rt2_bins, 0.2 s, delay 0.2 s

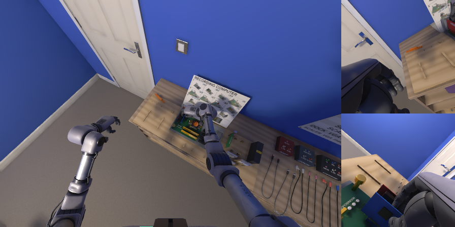R 576 -113 98, 11 21 -97, 40 89 24, 14, tips 15 32 124, 22 61 125, 5 61 125, -12 41 61, -27 39 55. L 432 342 246, 0 0 -100, -97 26 0, 32, tips 15 -23 124, 23 -71 125, 5 -70 125, -11 -40 66, -27 -38 59. Base. Head 0 66. Camera 220 0 926, 41 0 -91, 0 -100 0

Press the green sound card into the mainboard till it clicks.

0 119 112 138 128 128 126 213 128 127 128 128 129 128 128 129 128 128 128 129 128 128 129 128 128 128 128 128 128 169 128 128 128 128 128 128 128 128 128 128 128 128 128 128 128 128 128 128 128 128
